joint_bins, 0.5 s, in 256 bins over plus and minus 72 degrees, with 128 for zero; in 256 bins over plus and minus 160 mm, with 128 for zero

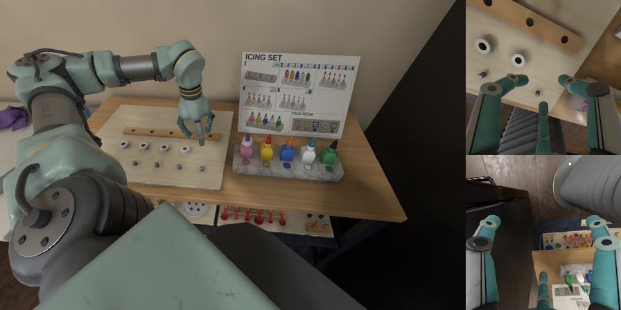R joints 155 48 -138 130 -80 88 123, 335 -253 1122, 0 0 -100, 0 100 0, 142, tips 0 -82 147, 71 41 147, -71 41 147. L joints 108 83 -108 117 -122 108 -3, 366 446 968, 0 -1 -100, 100 -3 0, 57, tips 0 36 147, 31 -18 147, -32 -18 146. Torso joints 370. Base. Head 41 49. Camera 83 52 1402, 50 43 -75, 65 -76 0

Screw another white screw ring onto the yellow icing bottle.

128 128 128 128 128 128 128 255 128 128 128 128 128 128 128 128 128 116 138 132 125 127 119 220 102 128 128 128 128 128 128 128 128 128 128 128 128 128 128 128
